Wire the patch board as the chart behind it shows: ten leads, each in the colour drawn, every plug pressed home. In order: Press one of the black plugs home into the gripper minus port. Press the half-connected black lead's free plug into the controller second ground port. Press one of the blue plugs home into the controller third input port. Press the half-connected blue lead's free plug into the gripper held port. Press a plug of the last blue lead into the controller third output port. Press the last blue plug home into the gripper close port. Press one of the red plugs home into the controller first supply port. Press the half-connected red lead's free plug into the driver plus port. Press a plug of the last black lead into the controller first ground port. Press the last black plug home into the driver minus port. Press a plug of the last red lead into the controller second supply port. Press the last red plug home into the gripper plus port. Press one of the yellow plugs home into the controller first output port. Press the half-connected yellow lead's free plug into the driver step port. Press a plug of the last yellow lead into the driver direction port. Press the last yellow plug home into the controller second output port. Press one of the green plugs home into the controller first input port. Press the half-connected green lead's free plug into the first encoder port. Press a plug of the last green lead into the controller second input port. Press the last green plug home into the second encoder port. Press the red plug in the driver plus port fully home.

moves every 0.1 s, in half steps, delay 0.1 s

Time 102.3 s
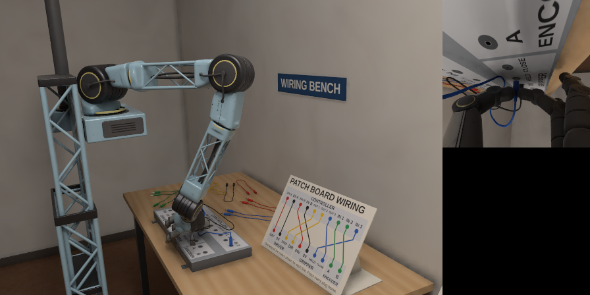C514 R463673617495568573400502491004t500485659i530594677m500512661r470594677e508519559

R499502503t500499500
R498502505t500499500m500502500
R499502507t500498500m500502500
R500500509t500494500i500502499m500505500r500502499
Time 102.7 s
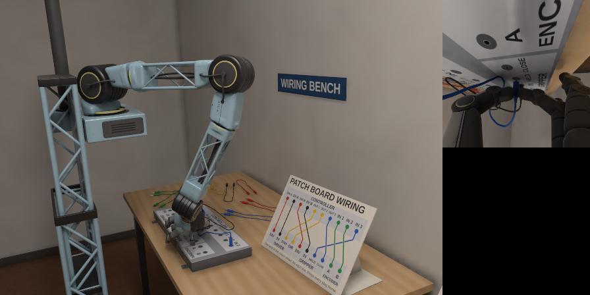C514 R462673617495568573400502491006t500484659i530594677m500514661r470594677e508520559

R500502509t500493500i500515492r500516491e503504507
R499502507t500501499i500530480m500495499r500531480e502504506
R499502503t500502499m500494499r500527482e502504504
R500502500
